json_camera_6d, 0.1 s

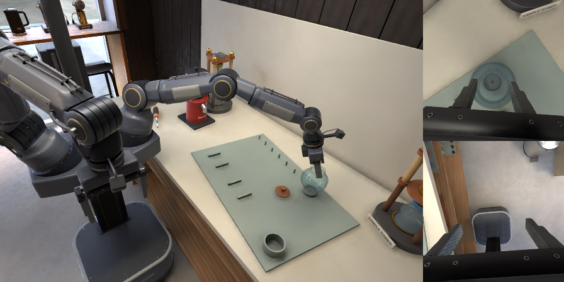R -210 142 570, -4 80 60, -80 33 -50, 110. L 407 108 962, 32 81 50, -23 58 -78, 55. Base. Camera 781, 4 -80 -60
{"right": {"position": [-0.210, 0.142, 0.570], "rotation": [0.601, 0.500, -0.623, -0.798, 0.334, -0.502], "gripper": 0.110}, "left": {"position": [0.407, 0.108, 0.962], "rotation": [0.918, -0.138, -0.373, -0.231, 0.577, -0.783], "gripper": 0.055}, "base": [0.000, 0.000, 0.000]}

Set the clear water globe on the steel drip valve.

{"right": {"position": [-0.210, 0.142, 0.570], "rotation": [0.601, 0.500, -0.623, -0.798, 0.335, -0.501], "gripper": 0.110}, "left": {"position": [0.408, 0.095, 0.952], "rotation": [0.918, -0.139, -0.372, -0.231, 0.576, -0.785], "gripper": 0.045}, "base": [0.000, 0.000, 0.000]}
